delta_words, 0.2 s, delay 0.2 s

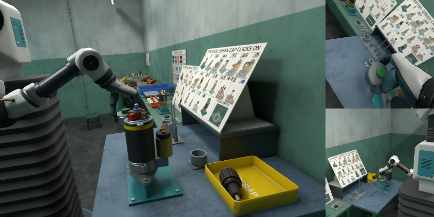R -142 196 683, 0 100 0, 81 0 59, 70, tips 15 3 125, 24 88 126, 6 88 125, -10 41 57, -22 41 52. Base. Camera 361, -2 25 97, 100 7 0

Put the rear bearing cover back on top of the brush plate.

R right 19 up 81 near 54 tipaway 0 close 14t501518500i499492500m500492499r500501499l500500499 B500500500
